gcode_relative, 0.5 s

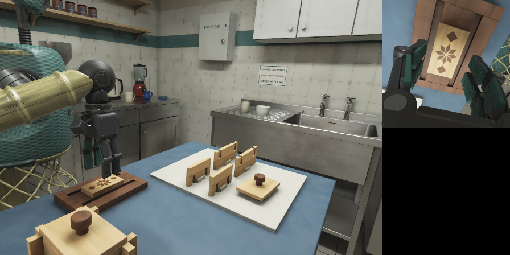R 421 -549 86, 0 0 -100, -68 73 0, 65. Base. Camera 524 -1144 349, 22 94 -25, 98 -21 4

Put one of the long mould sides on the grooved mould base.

G91 G1 X0.1 Y-0.5 Z40.7
